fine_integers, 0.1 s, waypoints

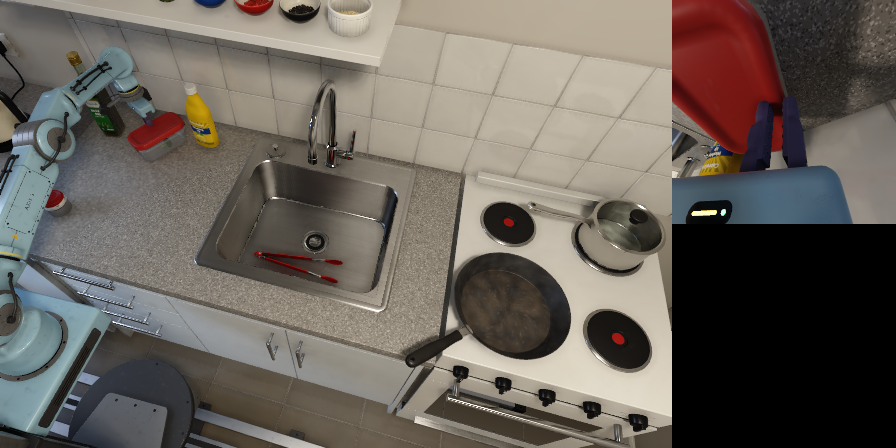R 768 42 993, -5 -14 -99, 53 83 -14, 11. Base. Camera -79 -762 1918, 54 12 -83, 23 -97 1
76760,4201,99285,-8720,-29986,2268,1075,0,0,0

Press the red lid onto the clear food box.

76710,4124,99085,-8646,-29807,2235,0,12,-34,0
